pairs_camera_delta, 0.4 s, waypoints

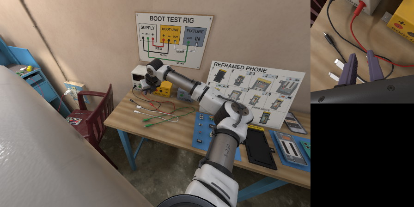R -46 -70 751, -20 42 89, 89 -29 34, 20. Base. Camera 549, 0 -73 -68

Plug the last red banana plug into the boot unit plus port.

position x=+25 y=+48 z=+4 rotation rx=+3.0 ry=-9.4 rz=-7.6
